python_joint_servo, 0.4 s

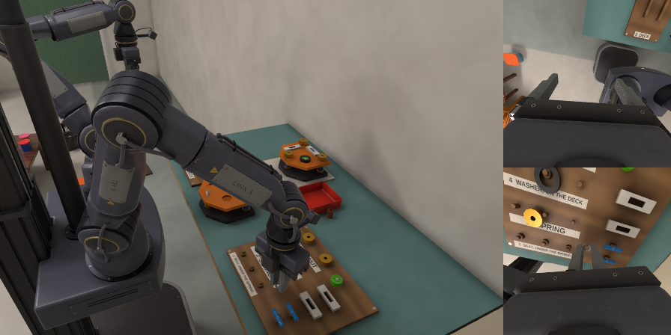R joints 24 14 -2 108 -23 50 -34, 373 -399 44, 0 0 -100, 36 -93 0, 15. L joints -3 -28 -12 104 -26 99 -7, 203 381 276, 0 0 -100, 10 -100 0, 110. Torso joints 430. Base. Camera 107 -821 663, 35 77 -54, 91 -40 2
right.servo_j([0.422, 0.253, -0.039, 1.892, -0.398, 0.875, -0.586])
right.gripper.move(0.015)
left.servo_j([-0.055, -0.489, -0.211, 1.818, -0.455, 1.733, -0.127])
left.gripper.move(0.110)
torso.move(0.430)
base.move(0.000, 0.000, 0.000)

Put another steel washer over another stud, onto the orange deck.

right.servo_j([0.242, 0.145, 0.039, 2.021, -0.432, 0.948, -0.319])
right.gripper.move(0.010)
